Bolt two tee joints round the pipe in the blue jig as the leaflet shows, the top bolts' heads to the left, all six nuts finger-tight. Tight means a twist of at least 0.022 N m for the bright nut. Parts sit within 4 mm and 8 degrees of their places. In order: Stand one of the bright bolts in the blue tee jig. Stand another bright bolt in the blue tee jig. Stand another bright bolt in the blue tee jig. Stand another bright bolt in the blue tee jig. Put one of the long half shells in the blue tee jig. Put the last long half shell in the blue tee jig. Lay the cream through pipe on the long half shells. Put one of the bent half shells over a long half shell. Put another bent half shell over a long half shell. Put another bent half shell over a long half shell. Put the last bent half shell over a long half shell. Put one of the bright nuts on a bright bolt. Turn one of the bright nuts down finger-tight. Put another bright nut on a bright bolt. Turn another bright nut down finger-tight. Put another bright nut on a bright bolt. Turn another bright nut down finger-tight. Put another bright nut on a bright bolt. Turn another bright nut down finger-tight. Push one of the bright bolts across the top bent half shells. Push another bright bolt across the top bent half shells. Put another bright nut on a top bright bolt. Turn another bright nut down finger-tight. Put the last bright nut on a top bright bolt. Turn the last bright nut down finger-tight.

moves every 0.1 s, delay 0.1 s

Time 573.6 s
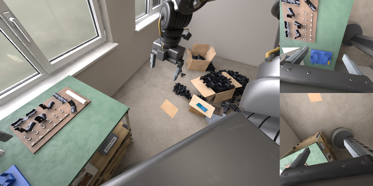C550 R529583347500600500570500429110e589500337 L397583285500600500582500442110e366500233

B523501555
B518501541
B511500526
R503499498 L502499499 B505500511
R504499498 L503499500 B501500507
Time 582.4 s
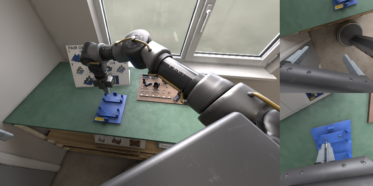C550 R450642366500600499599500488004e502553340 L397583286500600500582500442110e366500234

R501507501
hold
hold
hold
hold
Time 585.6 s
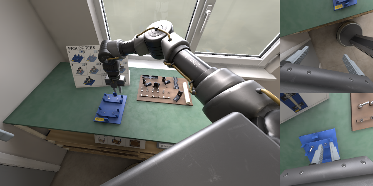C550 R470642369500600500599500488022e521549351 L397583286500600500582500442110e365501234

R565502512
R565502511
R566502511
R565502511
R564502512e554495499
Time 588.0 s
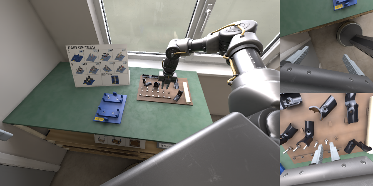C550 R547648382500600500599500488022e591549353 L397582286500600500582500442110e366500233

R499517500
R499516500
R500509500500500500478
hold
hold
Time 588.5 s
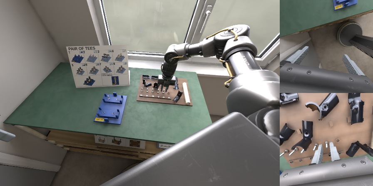C550 R546656382500600499599500488022e589553354 L397584286500600500582500442110e365501234

hold
hold
hold
hold
hold
R499484500
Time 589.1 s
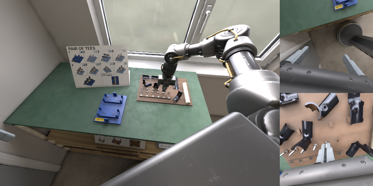C550 R547656382500600500599500488004e589553354 L397584286500600500582500442110e365501234

R495468498
R481459491
R465462483
R450470478
R443479475e460485509
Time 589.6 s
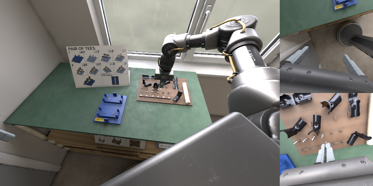C550 R537640378499600500599501488004e588546354 L397584286500600500582500442110e365501234

R440488474
R439492473
R439496472
R439498472
R438500472
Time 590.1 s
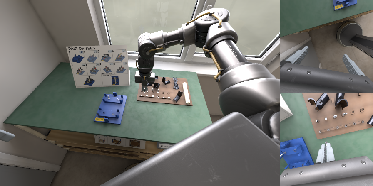C550 R507635365500600500599500488004e565542358 L397584286500600500582500442110e365501234

R438501472e440501495
R438501472e439499491
R438500472e436494485
R439501472e438495481
R439501473
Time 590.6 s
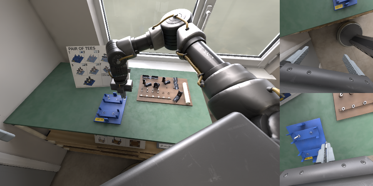C550 R476635351500600499599500488004e535542355 L397584286500600500582500442110e365501234

R441504474
R443509475
R454516479
R467521485
R483522493
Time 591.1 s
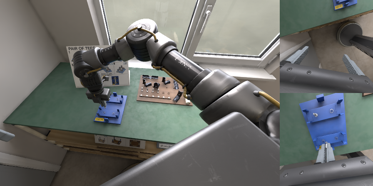C550 R449640340500600499599500488004e507546343 L397584286500600500582500442110e366501234

R494520497
R500513500
R501507500
hold
hold
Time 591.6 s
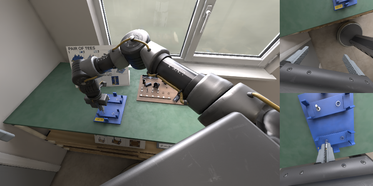C550 R446647338500600500599500488004e501552339 L397584286500600500582500442110e365501234

R501500500
hold
hold
hold
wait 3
R501503500
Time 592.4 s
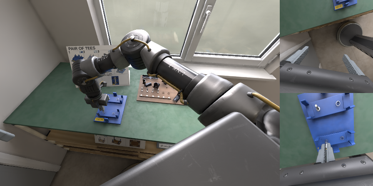C550 R446647338500600500599500488004e502552340 L397584286500600500582500442110e365501234

R501505500
R500506500
R500504500
R500504499
R500503500
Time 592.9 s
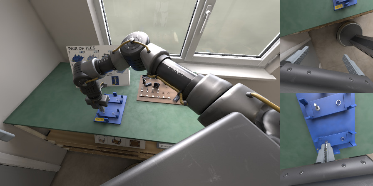C550 R446649338500600500599500488004e501554340 L397584286500600500582500442110e365501234

R500503500
R500503500
hold
hold
hold
R500500500500500500518
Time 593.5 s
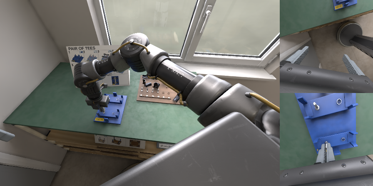C550 R446651338500600500599500488004e501555339 L397584286500600500582500442110e365501234

hold
hold
hold
R501494500
R503483502500499500500
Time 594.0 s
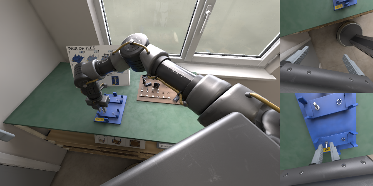C550 R446651338500600500599500488022e501555339 L397584286500600500582500442110e365501234

R510477509500496500500
R523481518500493500500e523479516
R535489528500491500500
R544496535499490500500
R548500539499489500500
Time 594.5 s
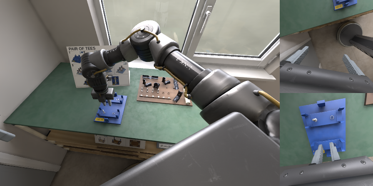C550 R454643345500600500600500496022e510547345 L397584286500600500582500442110e365501234

R548501539500489500500
R547502538500488500500
R548502538500488500500e539491513
R548502538500489500500e538492511
R549502539501489500500
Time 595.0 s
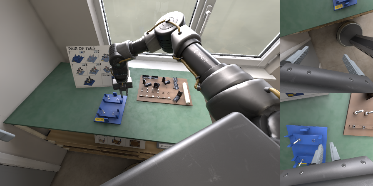C550 R478644364500600499599501516022e531544354 L397584286500600500582500442110e365501234

R546502538500489500500
R545503537500489500500e532505506
R540504533500490500500e529507505
R533507526501492499500e523511504
R523510518501495499500e515512503
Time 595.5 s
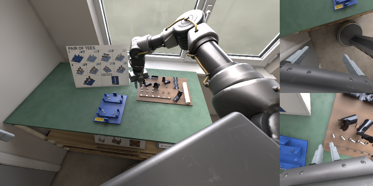C550 R502645383500600499593501536022e548544358 L397584286500600500582500442110e365501234

R513514510500497500500e509516502
R505511504
R501506502
hold
hold
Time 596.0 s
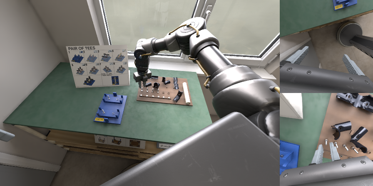C550 R507650387500600499592500539022e552549359 L397584286500600500582500442110e365501234

hold
R500509500
R500517501
R500516500
R500508501500500500478
R500502500
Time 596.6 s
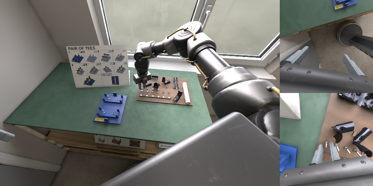C550 R507655388500600499592500539022e551553359 L397584286500600500582500442110e365501234

hold
hold
hold
hold
hold
hold
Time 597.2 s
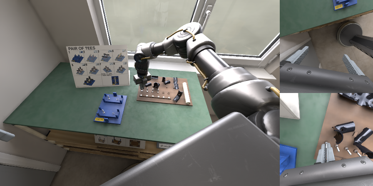C550 R507655388500600499592500539004e551553359 L397584286500600500582500442110e365501234

R500487499
R497474496
R485469484
R473475469
R463482458
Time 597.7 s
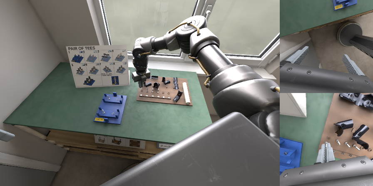C550 R503646384500600500592501539004e552548358 L397584286500600500582500442110e365501234

R459487454
R456490452e467492494
R456491451
R456491450
R457492450
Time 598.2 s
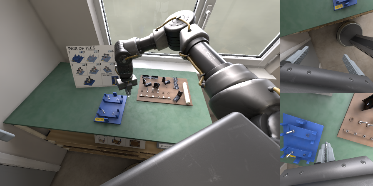C550 R483640360500600500592500539004e539543356 L397584286500600500582500442110e365501234

R457494452
R460499455
R467508462
R476517473
R487520486
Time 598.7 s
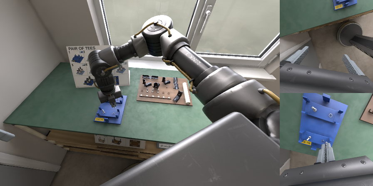C550 R463640339500600499592500539004e519545350 L397584286500600500582500442110e366501234

R496519495
R500512500
R501507500
hold
hold
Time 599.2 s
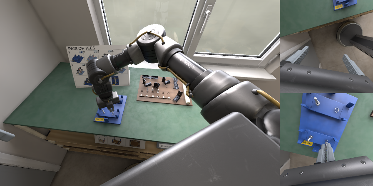C550 R461647336500600499592500539004e514551348 L397584286500600500582500442110e365501234

hold
hold
R500502501
R500505501
R500505500
R500504500
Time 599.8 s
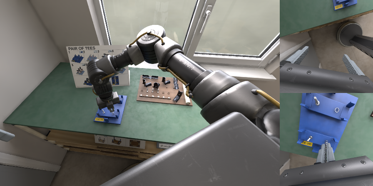C550 R461648337500600499592500539004e514552348 L397584286500600500582500442110e365501234

R500504500
R500504500
R500504500
R500503500
hold
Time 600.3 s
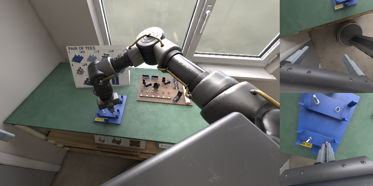C550 R461650337500600499592500539004e514553348 L397584286500600500582500442110e365501234

hold
R500500500500500500518
hold
hold
hold
hold
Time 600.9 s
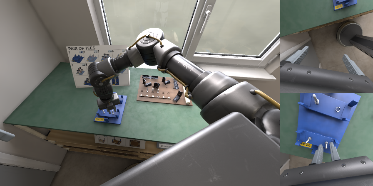C550 R461650337500600499592500539022e514554348 L397584286500600500582500442110e365501234

hold
R501498500
R503488501500501500500
R507477505500502500500e509482504
R522477514500505500500e524481511
R538485524500508500500e539486517
R551493532500510500500e551491520
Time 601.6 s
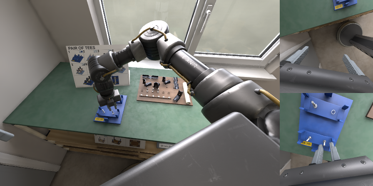C550 R465643339500600500593500537022e519548350 L397583286500600500582500442110e366501234

R556500535500511500500
R558503536500511500500
R558503536500511499500
R557502536500511499500
R557502536500511500500
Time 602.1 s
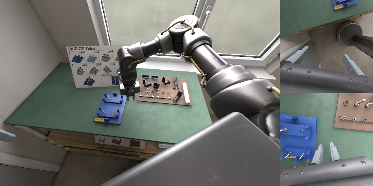C550 R489643354499600500598501521022e546547358 L397584286500600500582500442110e365501234

R558502536500511500500e554498501
R558502536500511500500e549497498
R555502535500511500500
R552503533501511499500
R546505528501509499500
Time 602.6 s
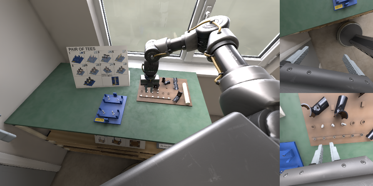C550 R520645374499600499600501499022e572548358 L397585286500600500582500442110e365502234

R538508523500507500500
R524512515500505500500
R513514509
R503510503
hold
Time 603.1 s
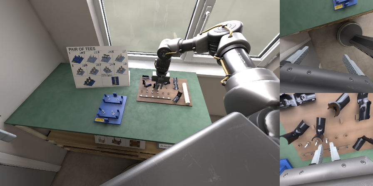C550 R537650384500600500599500488022e582551356 L397585286500600500582500442110e365502234

hold
hold
hold
R501509500
R500517499
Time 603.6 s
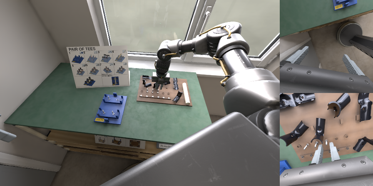C550 R537651384500600500599500488022e582552356 L397585286500600500582500442110e365502234

R500516499
R500508500500500500478
hold
hold
hold
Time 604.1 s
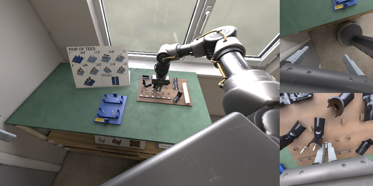C550 R537656384500600500599500488005e581555356 L397585286500600500582500442110e365502234

R500500500
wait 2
R499485500
R497470499
R485460496
R471461491
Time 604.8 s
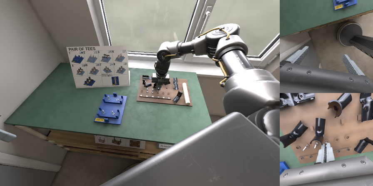C550 R536651384500600500599500488004e582552356 L397585286500600500582500442110e365501234

R456469488
R446480485e460488506
R440490483e450492505
R438496483
R440501483
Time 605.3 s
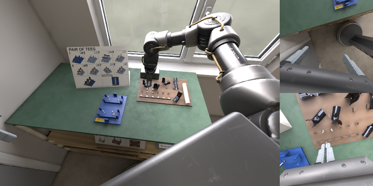C550 R515638378500600500599500488004e567544358 L397585286500600500582500442110e365502234

R439502483
R440504483
R439504483
R442505483
R446507484
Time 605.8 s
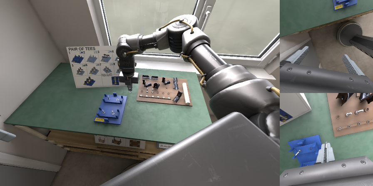C550 R487638370501600500599499488004e539547357 L397585286500600500582500442110e365501234

R456511487
R468514491
R483517495
R494516499
R500512500
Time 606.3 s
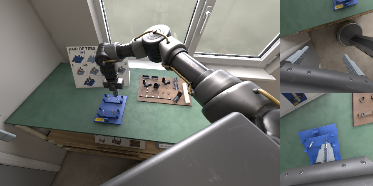C550 R465644364501600500599499488004e519553350 L397585286500600500582500442110e365501234

R500506500
R500502500
hold
hold
hold
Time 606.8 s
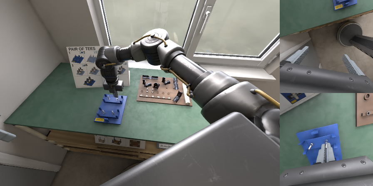C550 R464648364500600500599500488004e518555350 L397585286500600500582500442110e365501234

R501502500
R501505500
R500506499
R500505499
R500503500
R500503500
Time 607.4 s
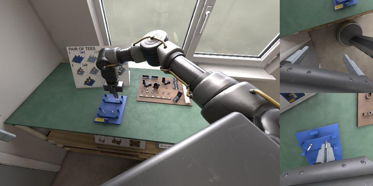C550 R464650364500600500599500488004e518556350 L397585286500600500582500442110e365501234

R500503500
R500503500
R500502500
hold
hold
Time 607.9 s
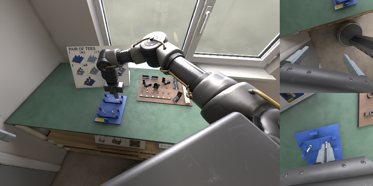C550 R464651364500600500599500488004e518557349 L397585286500600500582500442110e365501234

R500500500500500500518
hold
hold
hold
hold
hold
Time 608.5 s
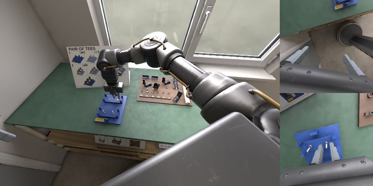C550 R464651364500600500599500488022e518557349 L397585286500600500582500442110e365501234

R501498500
R503487501e505487501
R509476503
R525475508
R544483514500500500524
R558491519
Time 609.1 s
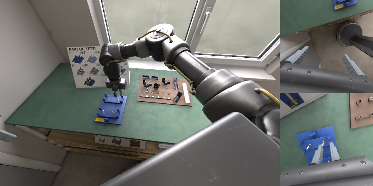C550 R471644366500600500599500488022e523552352 L397585286500600500582500442110e365502235

R564496521
R566499521
R566499521e558494507
R565498521e555492503
R565498521
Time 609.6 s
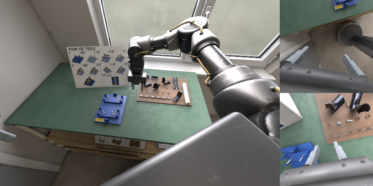C550 R502642376500600500599500488046e552548358 L397585286500600500582500442110e365501234

R565498520
R566499521
R565499521
R566500521
R565501521
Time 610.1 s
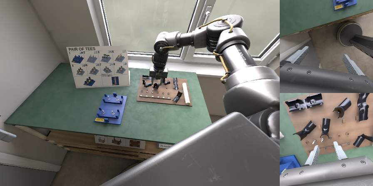C550 R532641385500600500599500488046e579546356 L397585286500600500582500442110e365502234

R564503521e535498489
R563507520
R559512519
R548519515
R536524512
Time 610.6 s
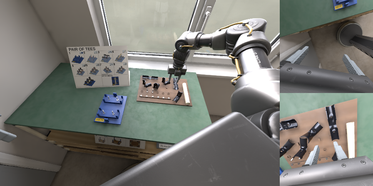C550 R564644395500600500599500488046e596547351 L397585286500600500582500442110e365502234

R520523507e504520500
R509520503e501518499
R502512500e500510500
hold
hold
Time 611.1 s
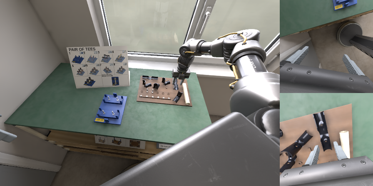C550 R574655398500600500599500488046e598555350 L397585286500600500582500442110e365501234

hold
hold
R500511500
R500520500
R500518500
